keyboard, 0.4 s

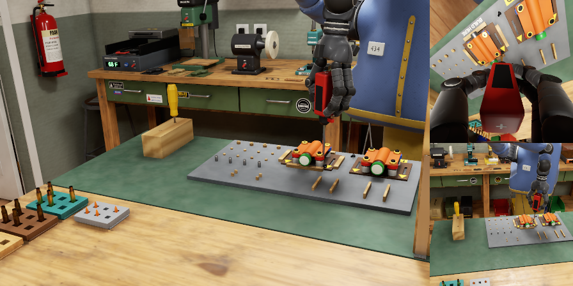R 259 329 1149, -14 99 -7, 46 0 -89, 36, tips 0 -29 177, 15 29 178, -15 29 178. Camera 515, -2 34 94, 100 6 0

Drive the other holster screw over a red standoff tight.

> a3 f24 s3 x15
